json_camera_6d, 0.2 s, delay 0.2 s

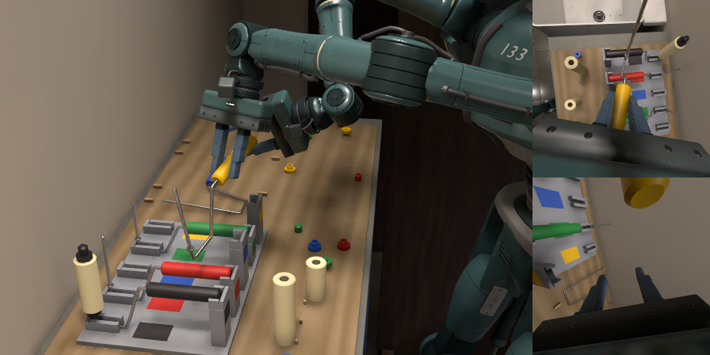R -51 -72 1339, -89 27 36, -43 -78 -46, 48. L -67 -14 1174, -20 97 12, -88 -23 42, 23. Base. Camera 807, -2 -88 -48
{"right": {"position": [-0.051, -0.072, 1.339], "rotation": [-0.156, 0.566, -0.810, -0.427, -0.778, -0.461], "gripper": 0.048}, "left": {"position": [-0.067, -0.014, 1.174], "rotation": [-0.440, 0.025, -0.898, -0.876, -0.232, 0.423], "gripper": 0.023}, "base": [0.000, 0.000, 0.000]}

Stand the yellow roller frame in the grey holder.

{"right": {"position": [-0.066, -0.073, 1.432], "rotation": [-0.162, 0.536, -0.829, -0.669, -0.677, -0.307], "gripper": 0.048}, "left": {"position": [-0.060, -0.025, 1.213], "rotation": [-0.644, -0.081, -0.761, -0.695, -0.353, 0.626], "gripper": 0.000}, "base": [0.000, 0.000, 0.000]}
